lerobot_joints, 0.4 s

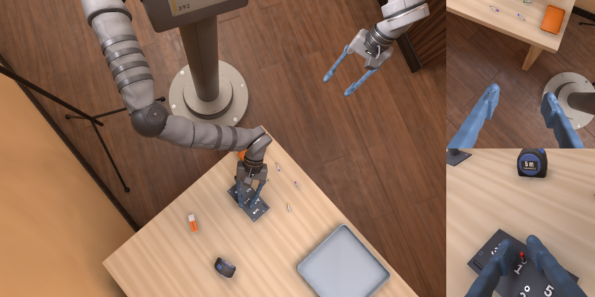R joints 83 3 -117 73 65 -93 -36, 703 -46 45, 72 -33 -61, -42 -91 0, 18. L joints 42 78 -27 124 129 -102 18, 441 328 246, 24 -35 -91, -82 -57 0, 60. Camera 637 -111 1053, -14 5 -99, 32 95 0
{"right_j1.pos": 82.8, "right_j2.pos": 2.6, "right_j3.pos": -117.4, "right_j4.pos": 72.7, "right_j5.pos": 65.3, "right_j6.pos": -92.9, "right_j7.pos": -35.6, "right_grip.pos": 15, "left_j1.pos": 42.1, "left_j2.pos": 77.8, "left_j3.pos": -26.6, "left_j4.pos": 123.5, "left_j5.pos": 128.8, "left_j6.pos": -101.5, "left_j7.pos": 18.0, "left_grip.pos": 48}

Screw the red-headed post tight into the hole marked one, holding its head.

{"right_j1.pos": 90.1, "right_j2.pos": 20.4, "right_j3.pos": -126.8, "right_j4.pos": 89.7, "right_j5.pos": 30.6, "right_j6.pos": -46.4, "right_j7.pos": -63.9, "right_grip.pos": 15, "left_j1.pos": 42.3, "left_j2.pos": 77.6, "left_j3.pos": -26.7, "left_j4.pos": 123.5, "left_j5.pos": 128.8, "left_j6.pos": -101.8, "left_j7.pos": 18.1, "left_grip.pos": 48}
